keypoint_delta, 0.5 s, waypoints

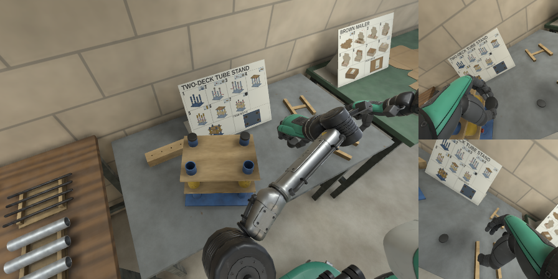R 495 578 495, -13 99 -6, -43 0 90, 54, tips 14 12 124, 24 81 126, 7 81 126, -10 40 66, -22 40 59. L 244 502 381, 13 99 7, 47 1 -89, 25, tips 15 -25 124, 24 -65 126, 6 -65 125, -11 -42 56, -22 -42 51. Base. Camera 770, -3 79 61, 100 4 0

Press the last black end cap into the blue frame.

R500500500502501495498501504t500500500i500500500m500500500r500500499l501500499 L479442473495499517501500487t502481495i498510497m500509496r500500500l500500500
